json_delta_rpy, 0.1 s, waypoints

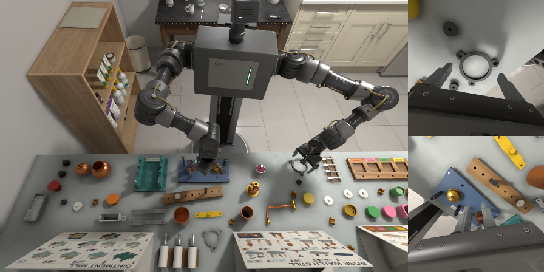R 495 -67 149, -1 0 -100, 89 -45 -1, 25. L 344 433 44, 0 0 -100, -80 -60 0, 104. Base. Camera 911 -43 1090, -54 -6 -84, -12 99 1

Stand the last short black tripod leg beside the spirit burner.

{"right": {"position": {"x": 31.3, "y": -0.5, "z": 1.5}, "rotation": {"roll": 0.1, "pitch": -0.6, "yaw": -1.4}, "grip": 0.25}, "left": {"position": {"x": -0.4, "y": -0.2, "z": 0.9}}, "base": {"forward": 0.2, "left": 0.0, "turn_left": 0.1}}
